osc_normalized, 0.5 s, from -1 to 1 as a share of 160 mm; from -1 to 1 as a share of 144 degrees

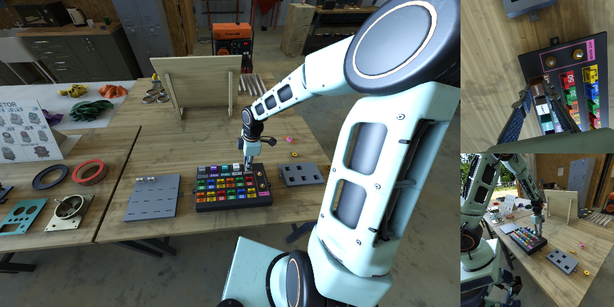R 411 212 76, 0 0 -100, -91 -40 0, 26. Base. Camera -7 159 657, 61 20 -77, 31 -95 0

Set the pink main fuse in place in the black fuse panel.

[0.000, 0.000, 0.013, 0.001, 0.000, 0.000, 0.39, 0.000, 0.000, 0.000]
